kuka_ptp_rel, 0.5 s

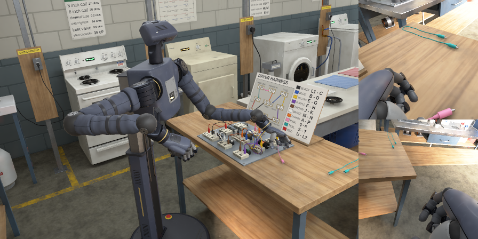R joints 99 121 -95 122 112 -60 -7, 319 -430 273, -6 34 -94, 98 17 0, 13, tips 17 27 107, 17 67 108, 7 43 74, -10 40 66, -21 40 59. L joints 26 13 -23 79 18 -53 49, 658 123 41, 16 -48 -86, -95 -31 0, 14, tips 17 -27 106, 17 -67 108, 7 -44 74, -10 -40 67, -21 -39 59. Torso joints 820. Base. Camera 701 -1415 865, -34 86 -38, 94 33 -8

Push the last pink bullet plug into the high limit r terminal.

R: PTP_REL {A1 -0.01, A2 -0.01, A3 0.03, A4 0.05, A5 -0.03, A6 0.00, A7 0.08}
R: GRIP(13.2)
L: PTP_REL {A1 -0.15, A2 -0.45, A3 0.01, A4 -1.20, A5 -0.38, A6 1.23, A7 -0.02}
